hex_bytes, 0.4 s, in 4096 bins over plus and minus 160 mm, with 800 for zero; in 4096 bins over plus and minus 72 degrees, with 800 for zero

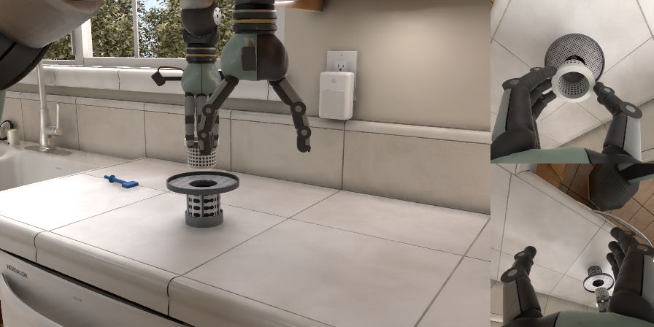R 13 127 699, 0 100 1, -100 0 2, 118, tips 0 -69 145, 23 66 147, 0 66 147, -23 66 147. L -88 175 1006, -1 100 0, -10 0 99, 64, tips 0 43 145, 23 -32 146, 0 -39 146, -23 -32 146. Base. Camera 357, 0 22 97, 100 0 0

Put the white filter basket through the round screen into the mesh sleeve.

91F7AF7A57F88127FF28780087F8238007BF8168007B48168007C58127F18029198008008009B0800800800800800800800800800800800800800800800
